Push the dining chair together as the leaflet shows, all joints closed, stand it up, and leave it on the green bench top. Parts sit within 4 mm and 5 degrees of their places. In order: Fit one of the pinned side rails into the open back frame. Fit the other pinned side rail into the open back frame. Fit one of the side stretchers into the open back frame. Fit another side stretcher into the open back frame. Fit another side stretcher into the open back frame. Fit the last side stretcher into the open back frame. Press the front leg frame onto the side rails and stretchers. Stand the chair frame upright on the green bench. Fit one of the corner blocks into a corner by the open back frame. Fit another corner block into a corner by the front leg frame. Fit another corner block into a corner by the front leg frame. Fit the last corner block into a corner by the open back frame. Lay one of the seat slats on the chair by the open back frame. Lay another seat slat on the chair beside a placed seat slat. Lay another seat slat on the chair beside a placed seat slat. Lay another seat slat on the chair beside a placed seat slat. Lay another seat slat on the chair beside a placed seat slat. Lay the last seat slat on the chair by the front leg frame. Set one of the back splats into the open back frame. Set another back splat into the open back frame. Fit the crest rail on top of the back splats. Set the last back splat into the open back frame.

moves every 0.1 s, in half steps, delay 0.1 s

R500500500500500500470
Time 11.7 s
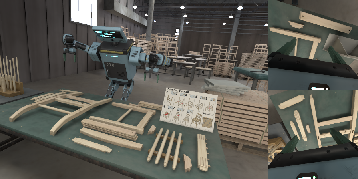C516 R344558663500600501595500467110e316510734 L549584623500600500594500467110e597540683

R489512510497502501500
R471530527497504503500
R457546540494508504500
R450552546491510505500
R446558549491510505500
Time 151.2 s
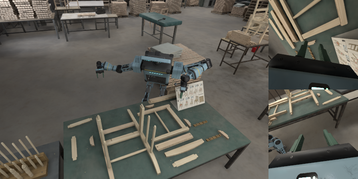C537 R389780689520550416403501477068e453765723 L632758560492596472529529591038e700683614

L501500502 B491511506
B492510505
hold
hold
hold
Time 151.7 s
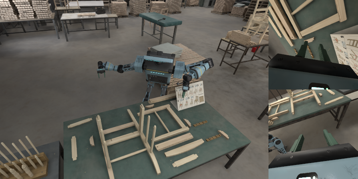C537 R394780688521550416403501476068e457765723 L638758563492596472527529592038e705683617

hold
hold
hold
hold
R520502490495488503500e506506504 L522502476500500500530
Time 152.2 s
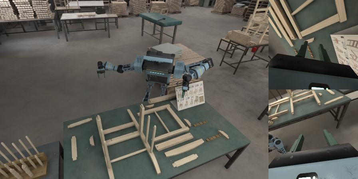C537 R393780688522550416403501476068e457765723 L638758563492596472527529592038e705683617

R541502480489476505500e512512507 L546502452
R552502475489472505500e517514512 L559504438
R555502476487472506500e516510519 L563508437
R557504475486468507500e515506517 L568512434
R560504473486466507500e512504516 L570514433497498499500
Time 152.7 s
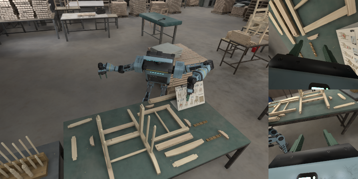C537 R405781682537543418411493456068e461767726 L651759549492596472528529592068e710691616

R562502472486464507500e511502515 L561516442489496505500
R565502473485464505500e511502515 L546516453479496512500
R567500472485464505500e512504512 L530514466472494516500
R568502472484466508500e511502513 L517512476470490516500e528546535
R568502472484466508500e510496515 L509512482470488516500
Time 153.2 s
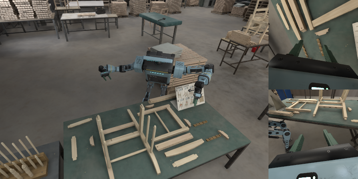C537 R422781675561536429431480431068e464768730 L664763536485589457520545587068e718706622

R568502472486464507500e503486516 L508512485472488516500
R568502472486464507500e499480516 L506516490475484517500
R569502469484464508500e494472516 L505518493475482517500
R570502471484464508500e491468513 L499518498477482518500
R570502471486466507500e487472506 L497518499482484518500
